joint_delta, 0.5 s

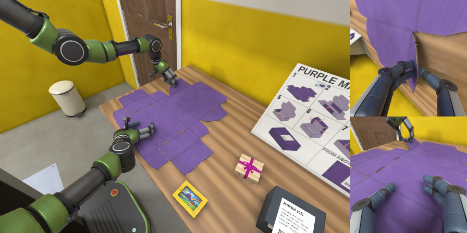R joints -25 -21 90 81 -41 0, 426 17 839, 83 41 -38, 49 -86 13, 57, tips 0 -37 145, 12 38 146, -12 38 146. L joints 1 30 54 0 -70 -81, 708 148 860, 28 -62 -73, 1 76 -65, 0, tips 0 21 144, 12 4 144, -12 5 144. Torso joints 716. Base. Camera 247 -448 1371, 42 56 -71, 78 -63 -3

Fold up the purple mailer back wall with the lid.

R494502493480512512506t500494501i500500500m500500500 L541335797607567301500t500491497i500508496m500503498 T499
